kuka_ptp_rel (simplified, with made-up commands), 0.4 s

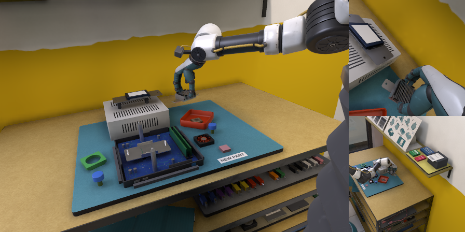R joints 3 51 76 31 -51 33, 424 -633 92, 0 0 -100, 80 -60 0, 45, tips 15 16 124, 23 76 126, 6 76 125, -10 42 57, -22 41 52. Torso joints 455. Base. Camera 233 118 356, 28 -86 -42, -96 -27 -7

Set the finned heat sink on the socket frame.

PTP_REL {A1 -3.83, A2 2.76, A3 15.69, A4 -4.49, A5 -11.66, A6 13.87}
GRIP(30.1)
